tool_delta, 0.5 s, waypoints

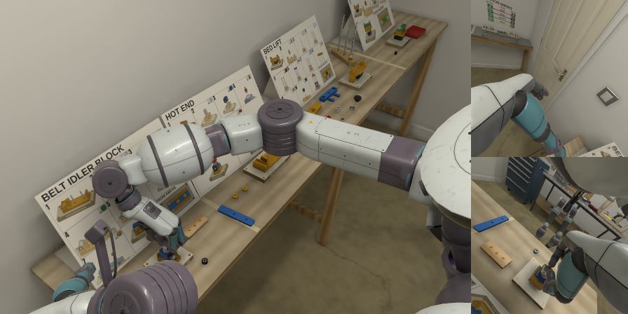R -187 931 712, 0 100 0, 91 0 -41, 0, tips 24 42 133, 27 72 135, 9 54 92. L -287 593 347, -42 61 67, 74 -19 64, 119, tips 21 14 152, 30 -130 154, 6 -130 154. Base. Camera 1017, 0 65 76, 100 0 0

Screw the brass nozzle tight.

R500499503500501564500t501509497i502492497m500500492 L500501501 B500500500
